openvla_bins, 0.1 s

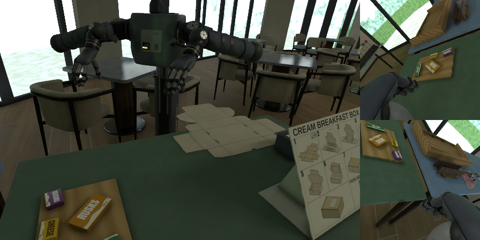R -394 -176 977, -3 90 44, -32 41 -85, 96, tips 15 -12 123, 21 106 124, 4 106 125, -13 107 122, -28 104 102. L -17 -113 827, -12 95 30, 50 -20 85, 96, tips 15 12 123, 21 -106 124, 4 -106 125, -12 -107 122, -28 -104 102. Base. Camera 1311, 3 -90 -44

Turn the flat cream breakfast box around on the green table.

128 128 128 128 128 128 255 128 128 128 128 128 128 128 128 128 128 128 128 128 128 128 128 128 128 128 128 128 255 128 128 128 128 128 128 128 128 128 128 128 128 128 128 128 128 128 141
